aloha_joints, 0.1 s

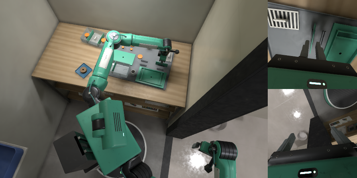R joints 139 67 -115 120 -64 99 -161, 433 -335 1092, 0 0 -100, -53 85 0, 110. L joints 99 46 -109 81 -81 79 -15, 677 341 874, 0 0 -100, -75 -66 0, 20. Torso joints 550. Base. Camera 111 -166 2014, 19 34 -92, 85 -52 -1
[1.735, 0.798, -1.907, 1.411, -1.422, 1.370, -0.267, 0.18, 2.424, 1.161, -2.007, 2.103, -1.114, 1.721, -2.802, 1.00, 0.550, 0.000, 0.000, 0.000]

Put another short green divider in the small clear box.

[1.694, 0.792, -1.912, 1.401, -1.442, 1.331, -0.266, 0.18, 2.424, 1.161, -2.007, 2.103, -1.114, 1.721, -2.801, 1.00, 0.550, 0.000, 0.000, 0.000]
